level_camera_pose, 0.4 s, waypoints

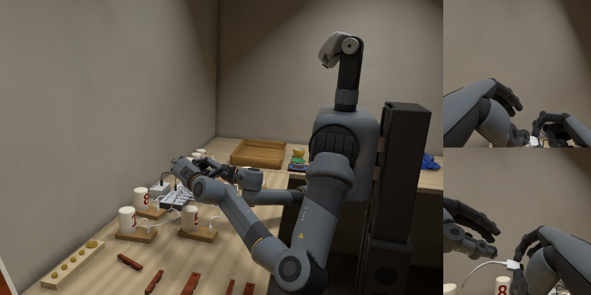R -98 422 1148, -88 46 -9, -42 -70 58, 3, tips 16 32 106, 25 57 109, 6 45 64, -14 43 56. L -105 377 1095, -2 40 92, 79 56 -23, 34, tips 17 -22 123, 26 -72 125, 6 -72 125, -13 -40 67. Base. Camera 607, 1 26 97, 100 -3 0
R476605537412546491458430558003t500500500i500500500m500500500r500500500 L474594524498540592579556477034t500500500i500500500m500500500r500500500 B500500500

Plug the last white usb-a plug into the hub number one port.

R476605537412546491458430558000t503509497i499490493 L475601529498537593580557479034i500501500r500499500
